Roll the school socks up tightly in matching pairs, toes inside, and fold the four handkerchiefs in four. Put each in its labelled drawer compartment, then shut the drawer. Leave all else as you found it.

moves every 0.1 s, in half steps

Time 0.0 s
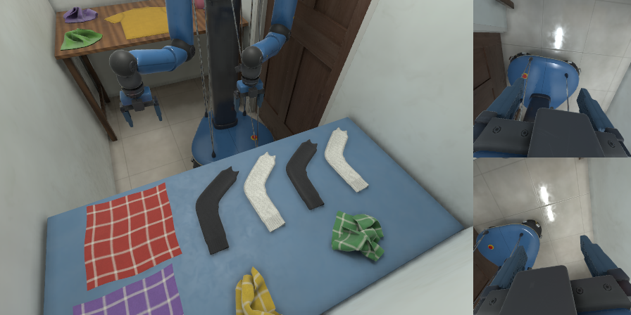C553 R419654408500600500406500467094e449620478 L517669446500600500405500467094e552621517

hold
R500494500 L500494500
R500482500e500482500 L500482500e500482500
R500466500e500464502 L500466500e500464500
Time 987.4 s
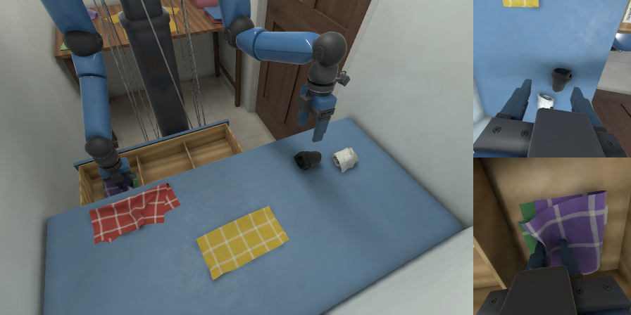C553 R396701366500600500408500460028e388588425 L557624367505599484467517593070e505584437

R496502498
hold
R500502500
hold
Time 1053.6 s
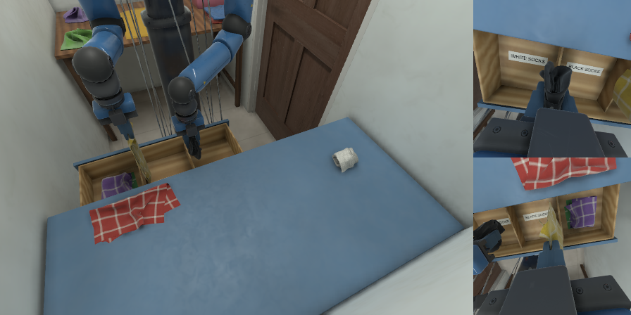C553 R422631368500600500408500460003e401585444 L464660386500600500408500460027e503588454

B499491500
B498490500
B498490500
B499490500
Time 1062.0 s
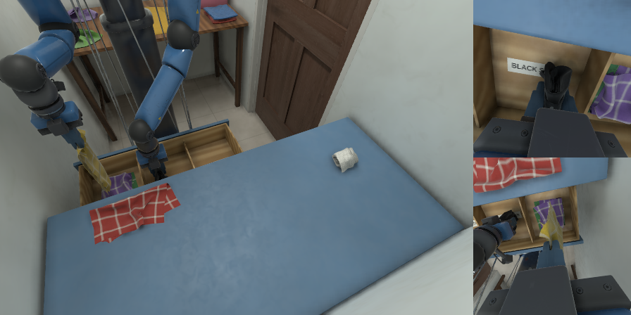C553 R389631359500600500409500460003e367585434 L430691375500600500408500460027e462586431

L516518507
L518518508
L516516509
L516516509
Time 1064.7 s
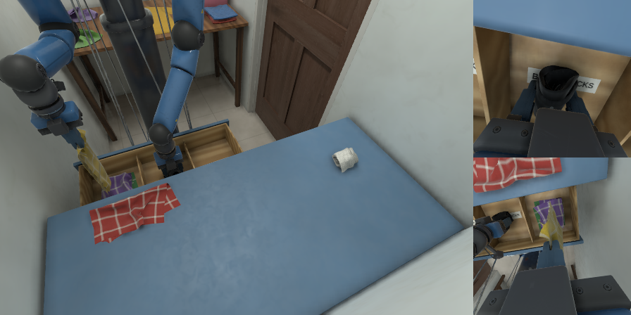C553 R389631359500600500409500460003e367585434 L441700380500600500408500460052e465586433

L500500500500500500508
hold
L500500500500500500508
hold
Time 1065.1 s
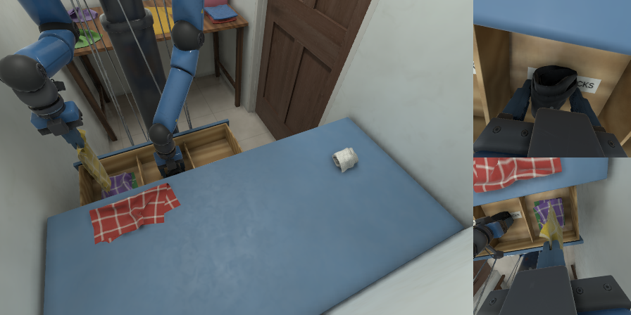C553 R389631359500600500409500460003e367585434 L441700380500600500408500460067e465586433

L500500500500500500508
hold
L500498500500500500508
hold
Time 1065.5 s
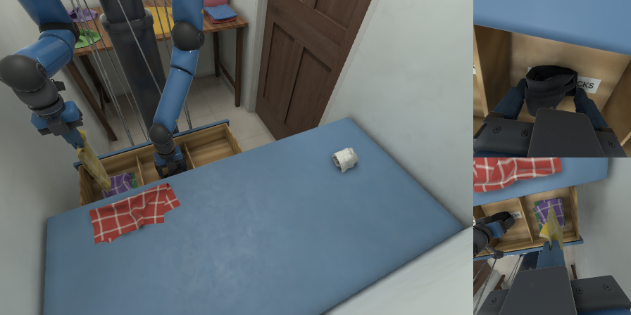C553 R389631359500600500409500460003e367585434 L441700380500600500408500460084e465586433

hold
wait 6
L498498499
L496498498
L495496498
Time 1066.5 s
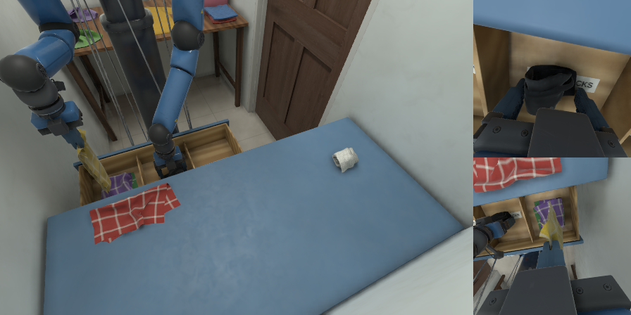C553 R389631359500600500409500460003e367585434 L440700380500600500408500460084e465586433

L491494496501498498500
L491494496
L491492496
L489490495
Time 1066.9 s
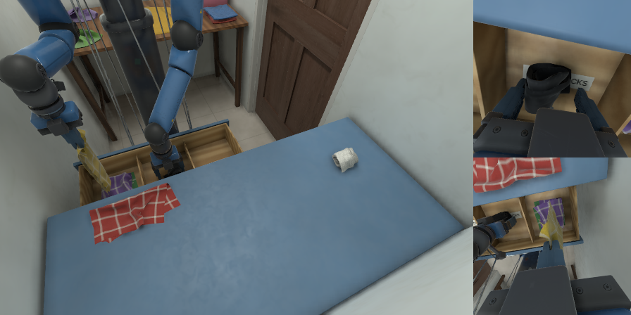C553 R389631359500600500409500460003e367585434 L438698379501600500409501459084e464586433

L489490495
L490490493
L491490496
L491490496
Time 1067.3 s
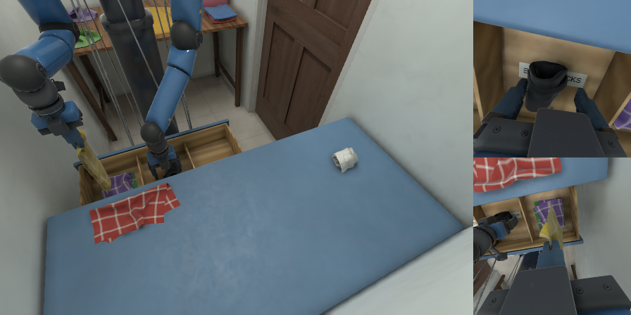C553 R389631359500600500409500460003e367585434 L436696378500600500409501459084e464586433

L491490496
L491490496
L493492497
L495494498
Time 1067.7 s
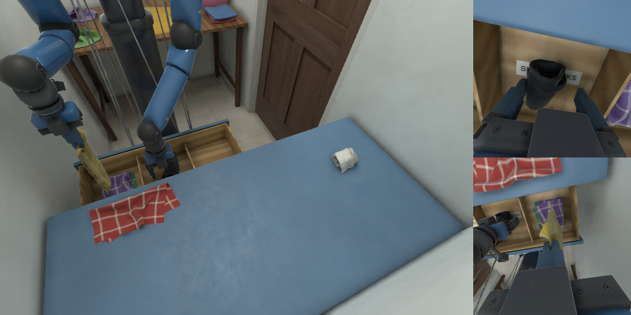C553 R389631359500600500409500460003e367585434 L434694377501600500409501459084e463586433

L495496498
hold
hold
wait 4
L500492500
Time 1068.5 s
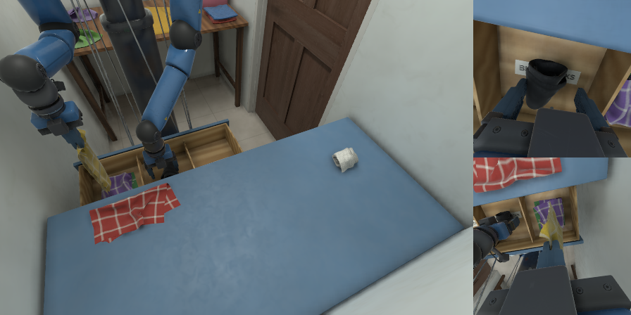C553 R389631359500600500409500460003e367585434 L434694377500600500409501459084e463586433

L500486500
L500480500
L502474501
L502470501499502502500
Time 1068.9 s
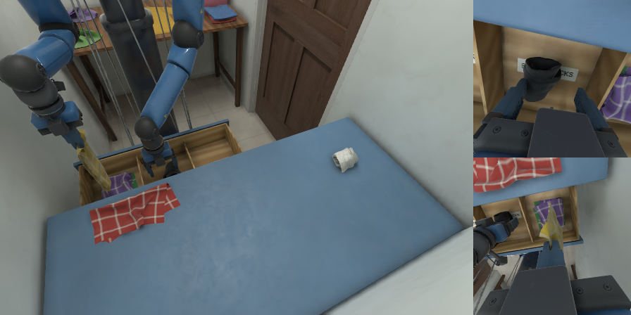C553 R389631359500600500409500460003e367585434 L434689377500600500409500459084e465587436

L500468500
L502466501
L504466502
L508466501
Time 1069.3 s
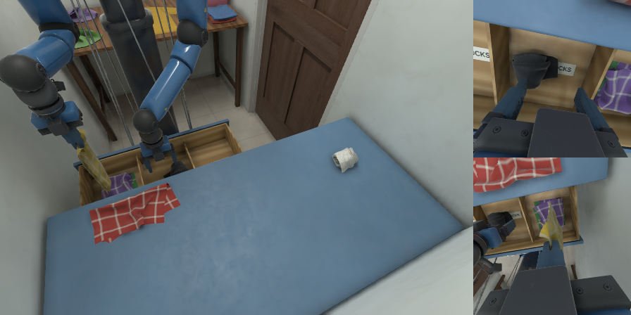C553 R389631359500600500409500460003e367585434 L434683377500600500408500460084e468588441

L510466502
L512468503
L512470503
L513470506
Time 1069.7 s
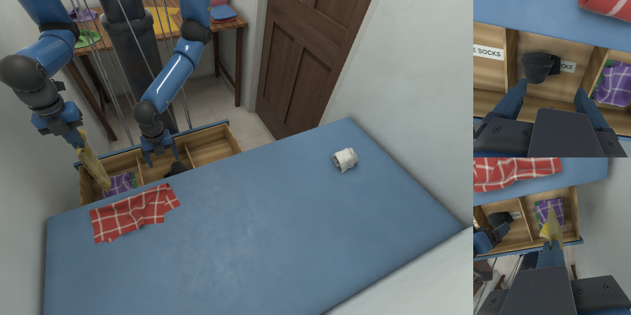C553 R389631359500600500409500460003e367585434 L436675378500600500408499460084e470588445

L514468504
L515470505
L516472503
L518472504
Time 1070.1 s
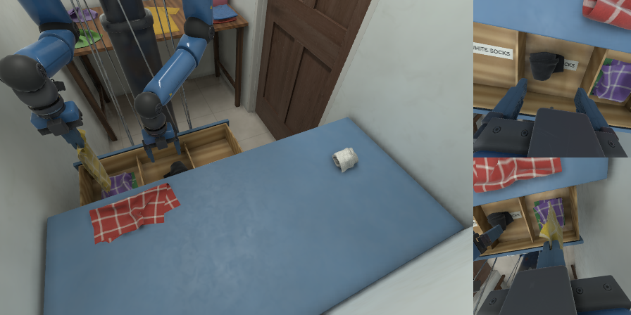C553 R389631359500600500409500460003e367585434 L440668379499600500408499460084e472589449

L519472506
L520474505
L517478506
L514482504
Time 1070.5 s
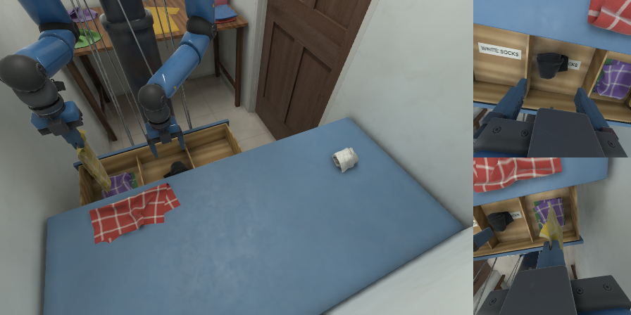C553 R389631359500600500409500460003e367585434 L444662380499600500408499460084e474589453

L510488502
hold
L500498500
hold
hold
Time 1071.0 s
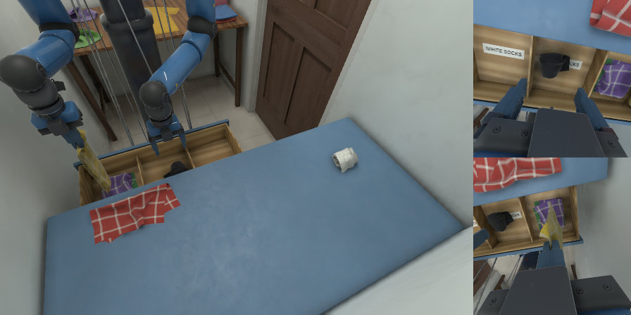C553 R389631359500600500409500460003e367585434 L446660380500600500408500460084e474589454

L495506498500500500494
L488514497500500500483
L481520494
L476526489500500500470
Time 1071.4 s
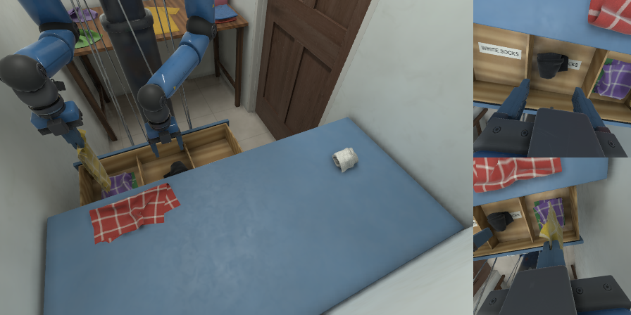C553 R389631359500600500409500460003e367585434 L443663379500600500408500460068e473589452

L475532491
L474538490500500500485
L475540491
L477540492500498500485
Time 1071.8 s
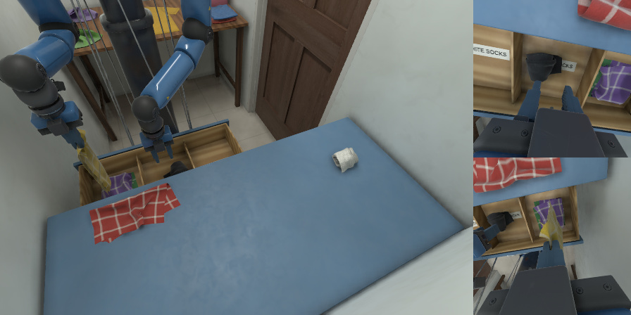C553 R389631359500600500409500460003e367585434 L437672377500600500408500460039e470588446

L481540494
L485540495498500499488
L486540496
L489542495499500502493
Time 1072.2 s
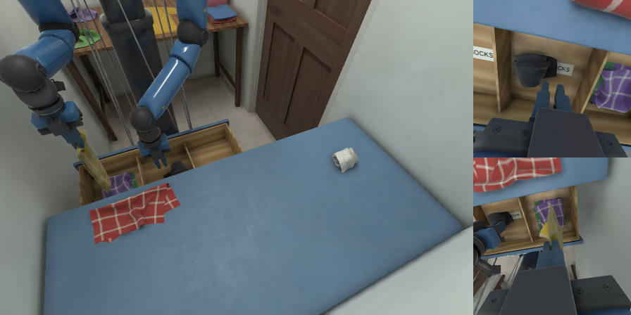C553 R389631359500600500409500460003e367585434 L434680376501600500409501460013e467588440

L491544496
L495546498500500500495
L497546497
L498544499
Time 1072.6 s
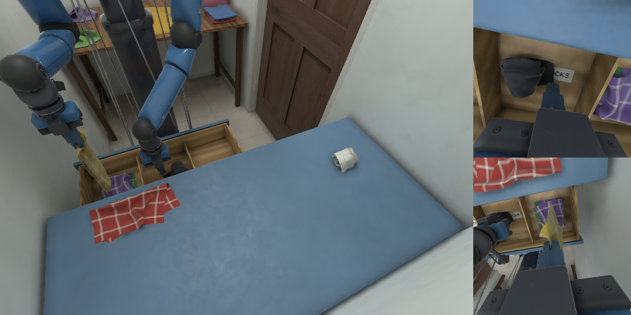C553 R389631359500600500409500460003e367585434 L432691375501600500409501459000e463586432

L500540500
L500536500
L500528500
L500520500
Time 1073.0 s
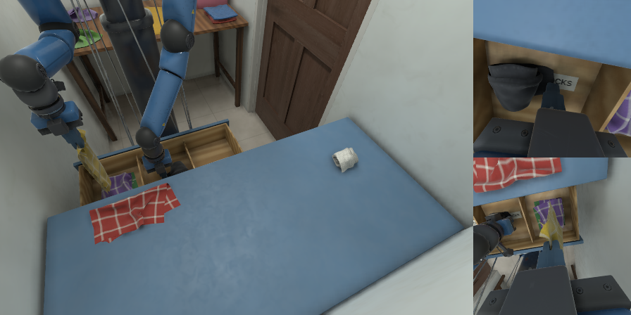C553 R389631359500600500409500460003e367585434 L432700375500600500409500459000e458583424

L500510500
hold
hold
hold
L500502500
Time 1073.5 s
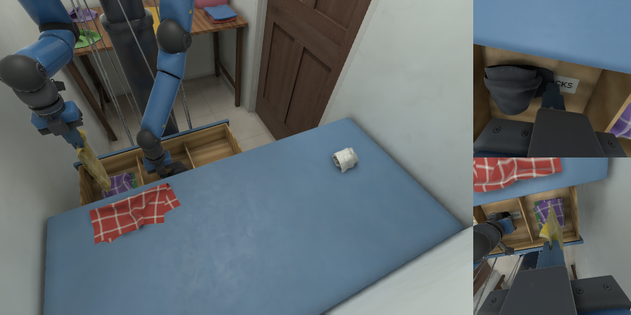C553 R389631359500600500409500460003e367585434 L432701375500600500409500460000e457582421

L500506500
L500506500
L500506500
L500502500
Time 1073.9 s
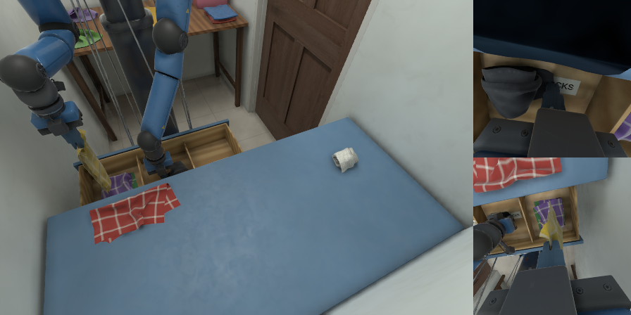C553 R389631359500600500409500460003e367585434 L432702375500600500409500460000e455580418

hold
L501500503
hold
L504502502
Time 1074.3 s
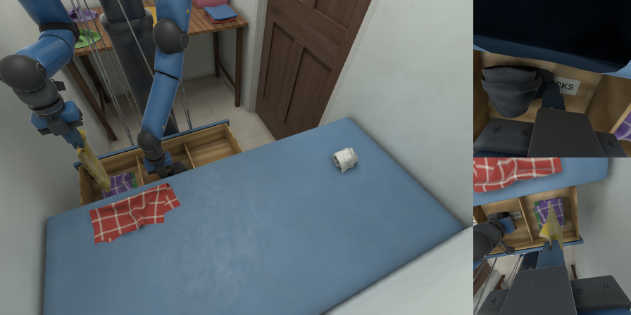C553 R389631359500600500409500460003e367585434 L432702375500600500409500460000e455580418

L507504503
L507504503
L509502504
L510502507
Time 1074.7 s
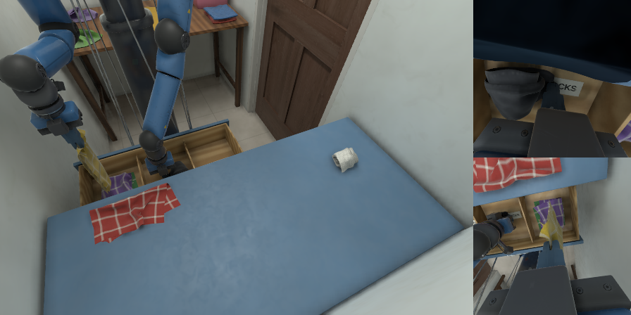C553 R389631359500600500409500460003e367585434 L434703376500600500409500460000e456581419

L510502507
L510502507
L511502505
L511502505
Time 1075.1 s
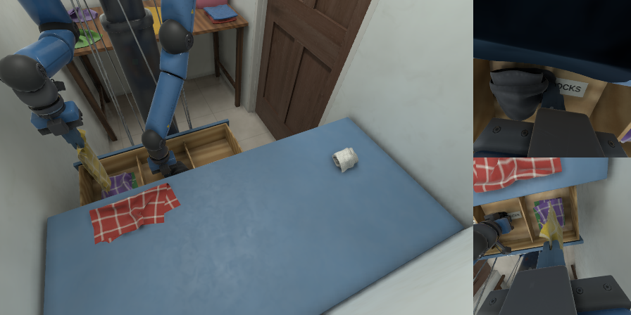C553 R389631359500600500409500460003e367585434 L436703376500600500409500460000e458582422

L510502507
L510502507
L510502507
hold
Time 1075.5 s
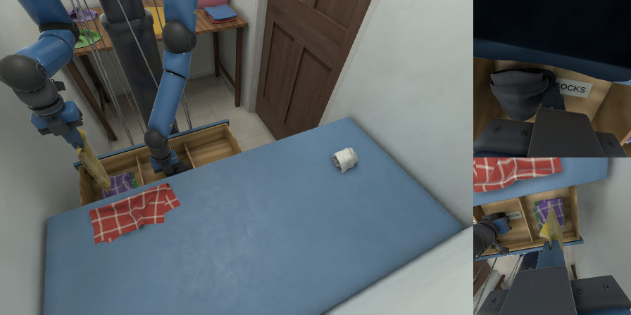C553 R389631359500600500409500460003e367585434 L437703377500600500409500460000e460583424

hold
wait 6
L505504504
L506502505
L510502507
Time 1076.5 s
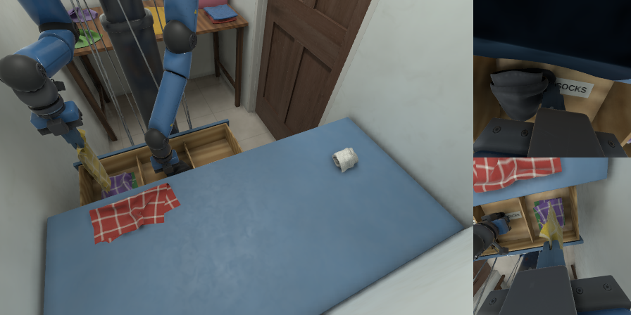C553 R389631359500600500409500460003e367585434 L438703378500600500409500460000e461584425

L511504505
L511502505
L510502507
L508504506
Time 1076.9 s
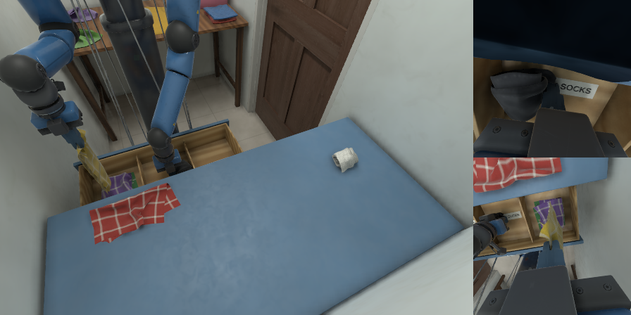C553 R389631359500600500409500460003e367585434 L440703378500600500409500460000e462584427

L508504506
L510502507
L510502507
hold
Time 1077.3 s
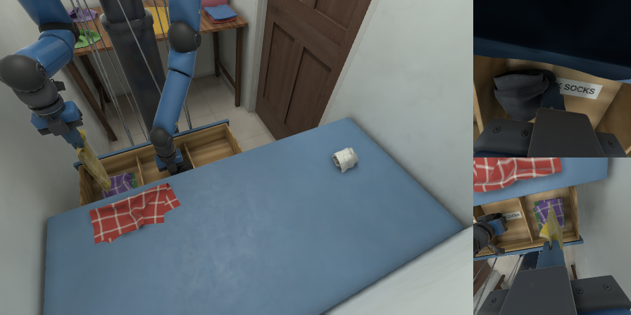C553 R389631359500600500409500460003e367585434 L441703379500600500409500460000e463585429

hold
hold
L500496500
L497490501
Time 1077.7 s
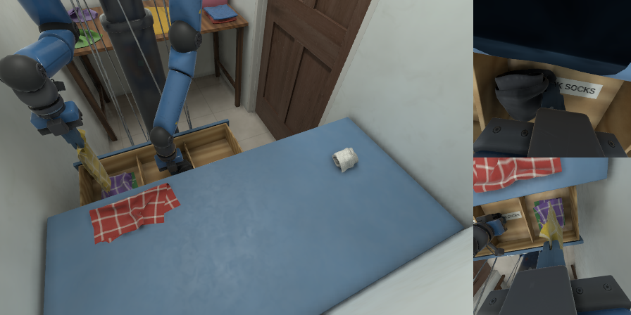C553 R389631359500600500409500460003e367585434 L441702379500600500409500460000e463585429

L494482499
L490476498
L488472497
L485468493
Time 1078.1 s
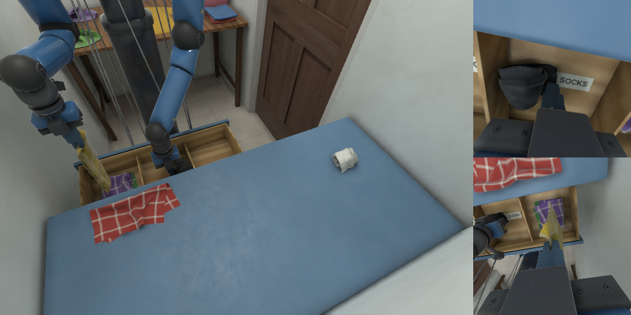C553 R389631359500600500409500460003e367585434 L439696379500600500409500459000e465586434

L489468495502500501500
L495466496
L500466500
L500466500
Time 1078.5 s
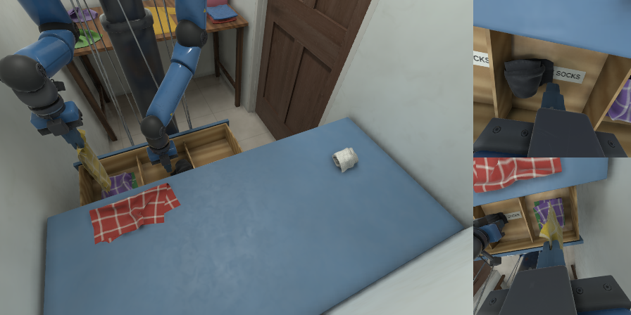C553 R389631359500600500409500460003e367585434 L438689378500600500409500459000e467587438

L500464500
L500464500500500500510
L500466500
L502468501500500500524
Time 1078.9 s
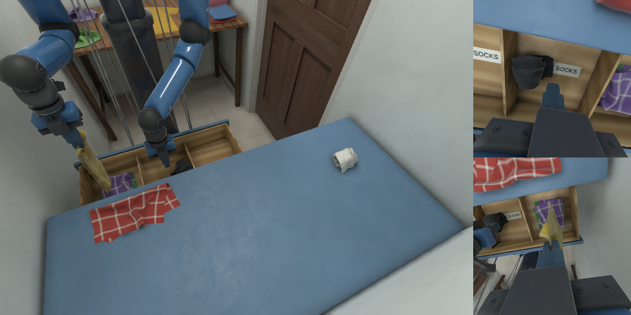C553 R389631359500600500409500460003e367585434 L438681378500600500409500459000e469588443

L506468501
L512470503500500500539
L516470503
L518470504500500500529
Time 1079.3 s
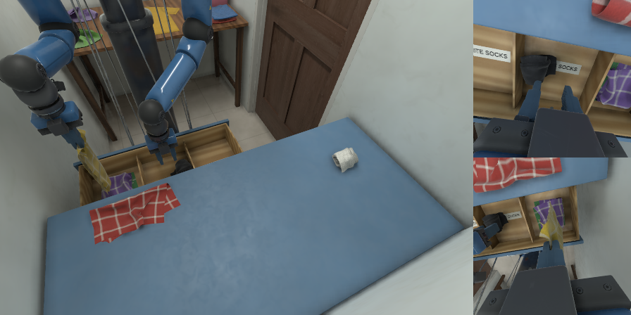C553 R389631359500600500409500460003e367585434 L441674379500600500409500459045e471589447

L520472505
L522472505500500500512
L524474506
L524478504501500498506
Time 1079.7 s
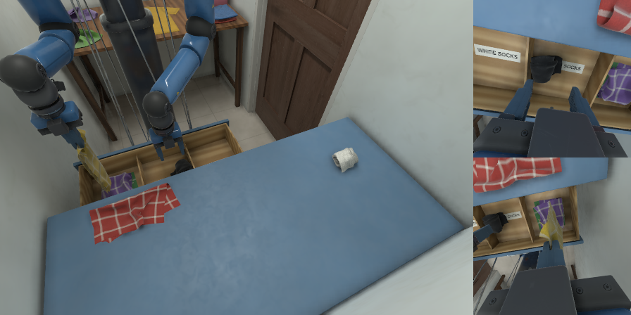C553 R389631359500600500409500460003e367585434 L446668380500600500409500459070e473589452

L520484505
L514490504
L506494501
hold
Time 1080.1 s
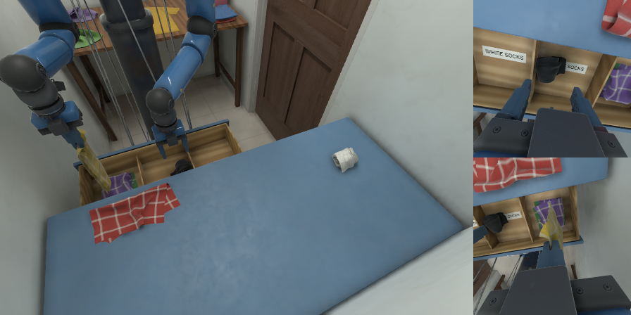C553 R389631359500600500409500460003e367585434 L449666380500600500409500459070e474589454

hold
R502500501 L504494500
R505500502 L509488500500500500495
R509498504 L516480498
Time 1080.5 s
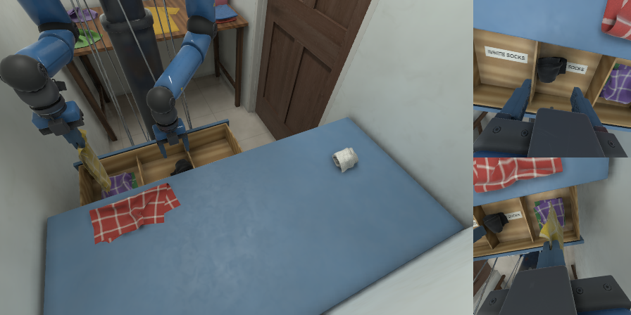C553 R390631359500600500408500460003e367585434 L450664380500600500409500459070e474589454

R513498506 L521476496500500500490
R515498507 L524472495
R516498507 L525470494500500500487
R516498507 L526470492
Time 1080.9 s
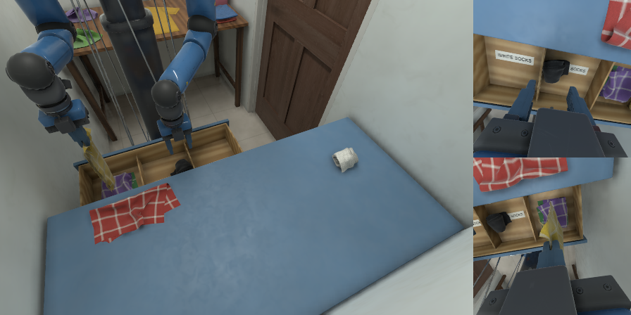C553 R394631360500600500409500460003e365585434 L455658379500600500409500459056e474589456

R518500508 L526472490500500500495
R520500509 L525474489
R519498511 L525476487500500500496
R520498509 L524478485
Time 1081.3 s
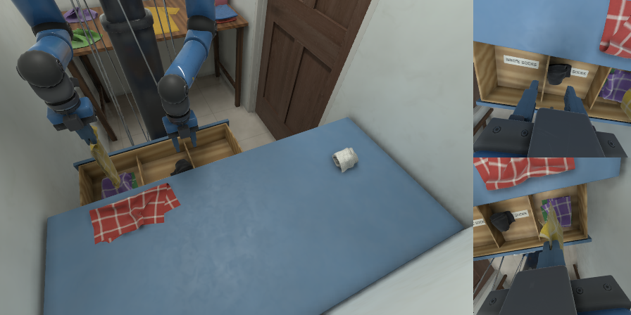C553 R398631362500600500409500460003e363585433 L461652376499600500409499459047e474589455

R520498509 L524480487
R522498510 L524480485
R524500511 L523482484
R524500511 L523484482
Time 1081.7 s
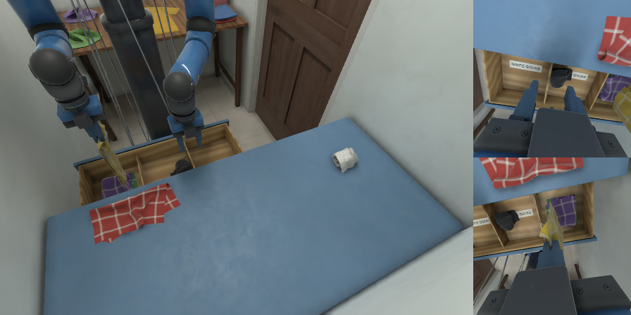C553 R403631365500600500409500460003e361585431 L466648372499600500409499460047e473589452

R524498511 L524484480500502500497
R526498512 L523484478
R526500510 L524486476
R528500511 L524486476
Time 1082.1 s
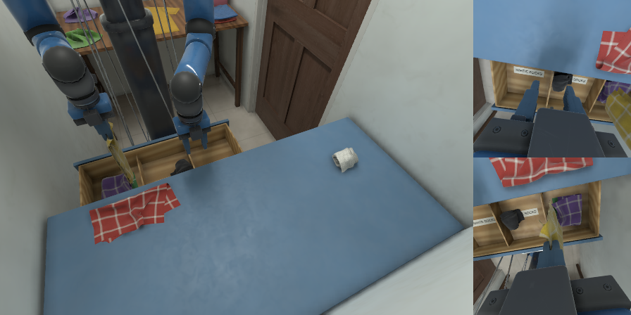C553 R409631367500600500408500460003e359585429 L472645367499600500408499460044e473589448

R527498512 L525488474
R527498514 L524488471
R529498513 L524488471
R531498514 L524490467
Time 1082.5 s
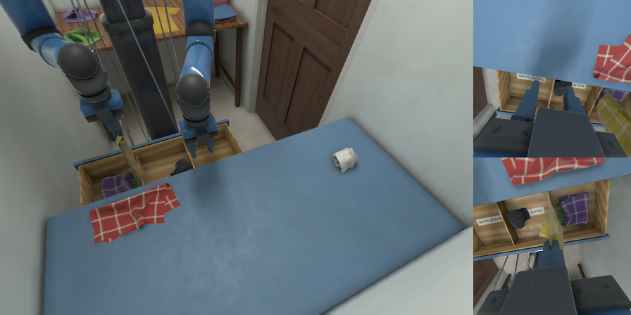C553 R415630370500600500408500460003e358586425 L477642361499600500408499460044e474588441

R531498514 L524492467
R529500513 L520492470
R526500512 L519494472
R520498509 L514496478
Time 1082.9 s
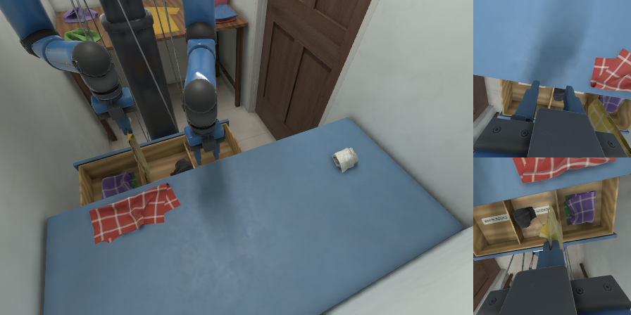C553 R421630372500600500408500460003e359587421 L481641355499600500408499460044e475587434

R514498508 L509498484
R506500505 L506498492
hold
hold
